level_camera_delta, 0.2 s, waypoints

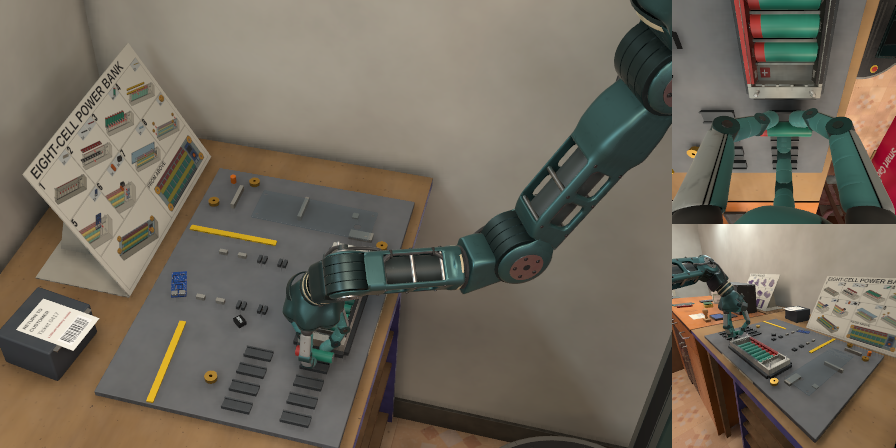R -38 1215 990, 0 100 0, 70 0 -71, 20, tips 0 -17 151, 14 8 151, -19 11 153. Base. Camera 1267, 0 68 73, 100 0 0

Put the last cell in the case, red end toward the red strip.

R509479533500500500484t500505499i493496497m511494495 B500500500
